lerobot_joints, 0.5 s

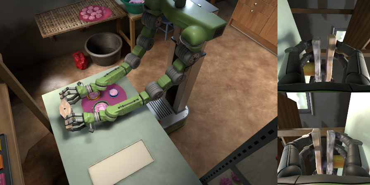R joints -18 22 23 52 101 24 65, 823 -46 117, 100 -3 0, 0 0 -100, 49, tips 18 -32 146, 18 33 146, -18 33 146, -18 -32 146. L joints 0 20 33 39 83 -15 104, 849 146 117, 98 -22 0, -1 -1 100, 49, tips 19 32 146, 18 -33 146, -18 -32 146, -18 32 146. Torso joints 582. Base. Camera 731 765 1071, -29 -52 -80, -87 49 0
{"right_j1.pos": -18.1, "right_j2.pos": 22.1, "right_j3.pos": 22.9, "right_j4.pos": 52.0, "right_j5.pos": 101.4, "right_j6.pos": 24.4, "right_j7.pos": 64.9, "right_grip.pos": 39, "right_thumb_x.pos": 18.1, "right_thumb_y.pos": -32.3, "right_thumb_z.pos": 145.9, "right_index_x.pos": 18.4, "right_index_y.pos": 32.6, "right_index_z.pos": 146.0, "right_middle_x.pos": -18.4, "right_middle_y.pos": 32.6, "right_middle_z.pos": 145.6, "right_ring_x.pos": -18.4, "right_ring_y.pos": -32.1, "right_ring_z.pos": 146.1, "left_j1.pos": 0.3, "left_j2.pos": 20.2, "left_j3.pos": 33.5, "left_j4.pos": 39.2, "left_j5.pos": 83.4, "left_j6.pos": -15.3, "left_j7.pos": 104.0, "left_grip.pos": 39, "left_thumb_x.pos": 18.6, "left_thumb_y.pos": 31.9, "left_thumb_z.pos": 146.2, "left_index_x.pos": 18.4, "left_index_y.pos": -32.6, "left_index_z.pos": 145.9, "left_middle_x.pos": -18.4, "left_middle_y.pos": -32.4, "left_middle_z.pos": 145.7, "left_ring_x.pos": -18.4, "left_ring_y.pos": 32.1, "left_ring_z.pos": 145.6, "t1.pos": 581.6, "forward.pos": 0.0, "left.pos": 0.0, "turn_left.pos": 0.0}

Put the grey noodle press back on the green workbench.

{"right_j1.pos": -18.3, "right_j2.pos": 22.5, "right_j3.pos": 22.1, "right_j4.pos": 52.0, "right_j5.pos": 100.3, "right_j6.pos": 25.2, "right_j7.pos": 65.6, "right_grip.pos": 43, "right_thumb_x.pos": 18.1, "right_thumb_y.pos": -35.5, "right_thumb_z.pos": 145.9, "right_index_x.pos": 18.4, "right_index_y.pos": 35.5, "right_index_z.pos": 146.1, "right_middle_x.pos": -18.4, "right_middle_y.pos": 35.6, "right_middle_z.pos": 145.6, "right_ring_x.pos": -18.4, "right_ring_y.pos": -34.3, "right_ring_z.pos": 146.1, "left_j1.pos": 0.4, "left_j2.pos": 19.8, "left_j3.pos": 34.3, "left_j4.pos": 38.6, "left_j5.pos": 83.1, "left_j6.pos": -15.2, "left_j7.pos": 104.8, "left_grip.pos": 42, "left_thumb_x.pos": 18.5, "left_thumb_y.pos": 34.9, "left_thumb_z.pos": 146.1, "left_index_x.pos": 18.4, "left_index_y.pos": -35.8, "left_index_z.pos": 145.9, "left_middle_x.pos": -18.4, "left_middle_y.pos": -34.6, "left_middle_z.pos": 145.7, "left_ring_x.pos": -18.4, "left_ring_y.pos": 35.1, "left_ring_z.pos": 145.6, "t1.pos": 581.6, "forward.pos": 0.1, "left.pos": 0.0, "turn_left.pos": 0.0}
